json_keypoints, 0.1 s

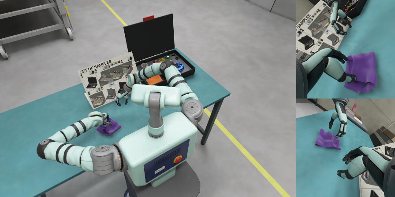R 526 -52 77, -17 5 -98, 26 97 0, 30, tips 12 18 104, 17 61 105, 4 60 105. L 444 110 65, -2 -3 -100, -85 53 0, 51, tips 13 -8 105, 18 -71 105, 3 -71 105. Base. Camera -364 270 1180, 57 -34 -75, -51 -86 0
{"right": {"points": [546.2, -57.3, 194.8, 519.2, -75.9, 76.7, 531.9, -27.5, 76.7], "thumb": [12.3, 18.0, 104.1], "index": [17.5, 61.0, 104.9], "middle": [3.7, 60.2, 105.0]}, "left": {"points": [446.8, 113.3, 184.5, 414.3, 128.6, 64.7, 473.9, 91.0, 64.4], "thumb": [12.9, -8.0, 104.5], "index": [17.7, -71.2, 105.4], "middle": [3.3, -71.1, 105.3]}, "base": [0.0, 0.0, 0.000]}

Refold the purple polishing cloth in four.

{"right": {"points": [546.2, -57.6, 194.7, 519.2, -76.0, 76.6, 531.9, -27.7, 76.7], "thumb": [12.4, 17.7, 104.2], "index": [17.4, 61.1, 104.9], "middle": [3.8, 60.3, 104.9]}, "left": {"points": [448.8, 114.9, 184.1, 420.9, 133.0, 64.3, 470.3, 90.4, 64.1], "thumb": [12.9, -10.7, 104.5], "index": [18.1, -69.9, 105.4], "middle": [3.4, -69.7, 105.4]}, "base": [0.0, 0.2, 0.000]}
